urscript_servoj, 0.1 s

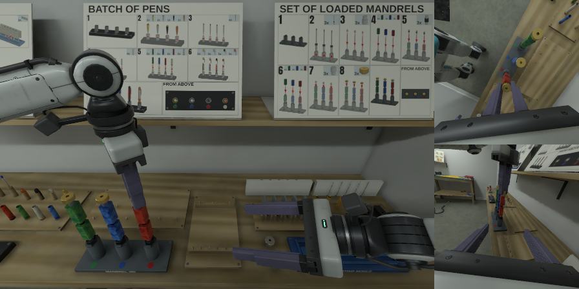R joints 114 52 -143 121 -131 -19 30, 422 -35 1000, 23 91 -34, 97 -25 0, 100. L joints 104 45 -87 103 102 -100 -170, 445 203 1052, 0 0 -100, 76 65 0, 24. Torso joints 374. Base. Head 4 31. Camera 160 7 1367, 85 6 -52, 7 -100 0
servoj([1.9941, 0.9094, -2.5009, 2.1194, -2.2800, -0.3395, 0.5317]) # right
rq_move(56) # right
servoj([1.8095, 0.7825, -1.5215, 1.7929, 1.7841, -1.7450, -2.9697]) # left
rq_move(208) # left
set_torso([0.374])
set_base([0.000, 0.000, 0.0000])
set_head([0.0719, 0.5419])

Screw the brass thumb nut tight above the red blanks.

servoj([1.8122, 0.7820, -1.5208, 1.7910, 1.7866, -1.7473, -2.9742]) # left
rq_move(230) # left
set_base([0.000, 0.000, -0.0001])
